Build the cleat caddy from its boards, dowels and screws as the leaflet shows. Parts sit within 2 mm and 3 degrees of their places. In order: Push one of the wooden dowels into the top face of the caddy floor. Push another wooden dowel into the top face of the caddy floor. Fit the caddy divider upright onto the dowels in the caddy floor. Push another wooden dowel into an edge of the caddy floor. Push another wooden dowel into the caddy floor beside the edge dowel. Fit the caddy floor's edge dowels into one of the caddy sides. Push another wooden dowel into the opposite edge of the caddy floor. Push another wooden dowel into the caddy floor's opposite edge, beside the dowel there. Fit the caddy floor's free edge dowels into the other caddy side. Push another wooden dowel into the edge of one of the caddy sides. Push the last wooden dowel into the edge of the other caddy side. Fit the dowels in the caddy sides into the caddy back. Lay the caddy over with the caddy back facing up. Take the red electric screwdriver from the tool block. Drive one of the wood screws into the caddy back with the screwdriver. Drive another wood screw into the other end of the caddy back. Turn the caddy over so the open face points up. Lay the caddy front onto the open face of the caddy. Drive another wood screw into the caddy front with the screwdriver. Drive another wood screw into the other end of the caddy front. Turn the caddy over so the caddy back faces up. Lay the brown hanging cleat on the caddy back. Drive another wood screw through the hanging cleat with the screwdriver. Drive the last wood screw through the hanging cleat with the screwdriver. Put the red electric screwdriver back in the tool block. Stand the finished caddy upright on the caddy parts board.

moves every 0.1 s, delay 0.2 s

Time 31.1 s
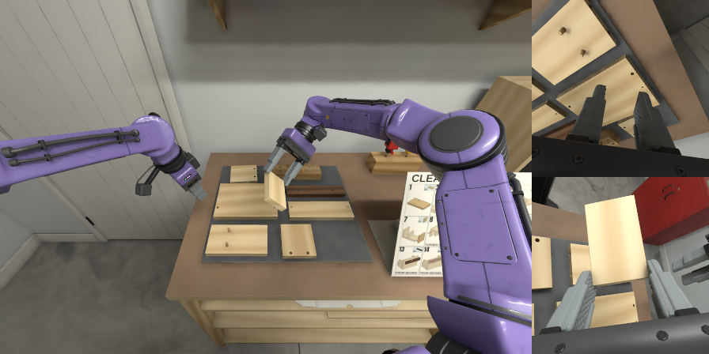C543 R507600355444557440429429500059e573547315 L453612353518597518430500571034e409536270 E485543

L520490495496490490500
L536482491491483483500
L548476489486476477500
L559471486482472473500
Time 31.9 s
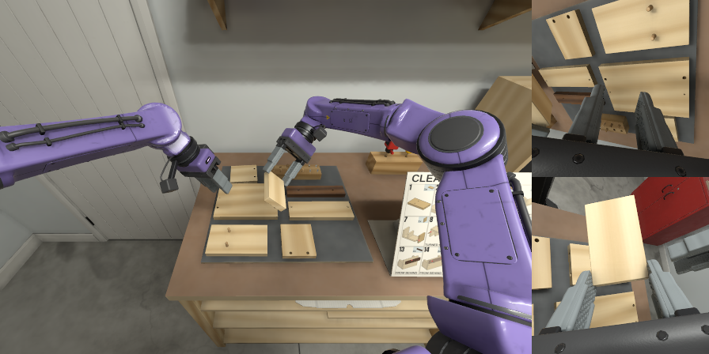C543 R507600355444557440429429500059e573547315 L478601347549587508417544534037e412535271 E485543

L559485488476479478500e508510512
L548494491482486484500
L537501494488491490500
L523503497
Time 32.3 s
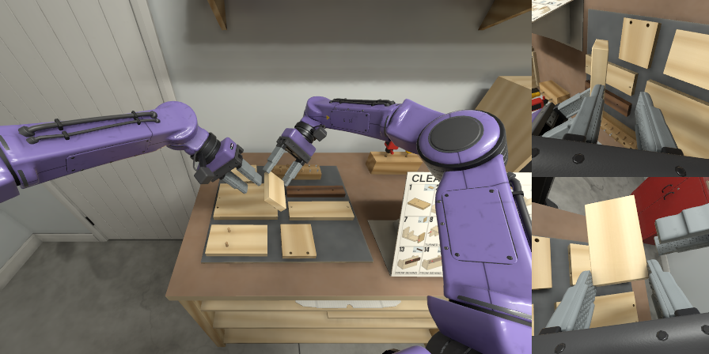C543 R507600355444557440429429500059e573547315 L497595343567574500426567499037e415537274 E485543

L512503498
hold
L501500499500500499500
hold
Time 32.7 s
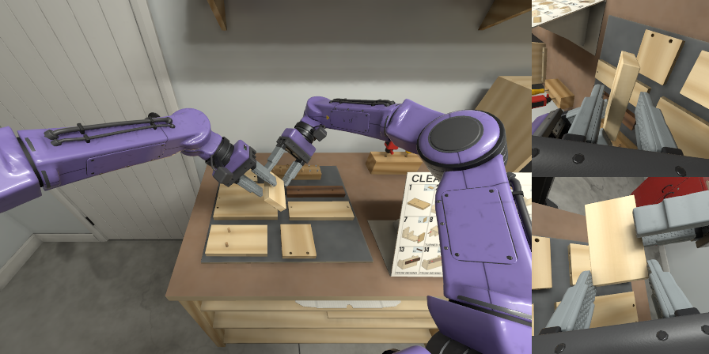C543 R507600355444557440429429500059e573547315 L503596342570571499429570492037e417538275 E485543

L499500500
L500500497502502500500
L500501492505505500500
L500500489507506500500
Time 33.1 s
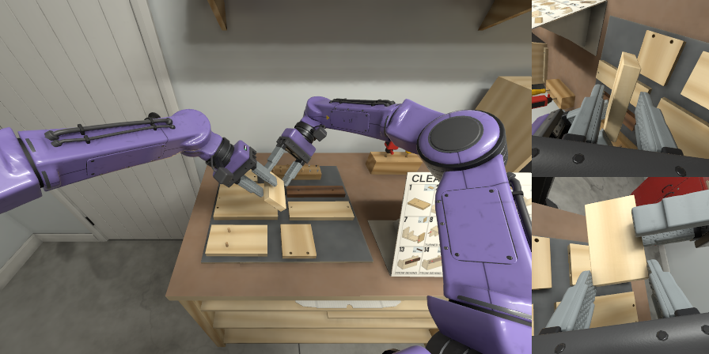C543 R507600355444557440429429500059e573547315 L503596342571571499430571493037e416539276 E485543

hold
hold
hold
hold
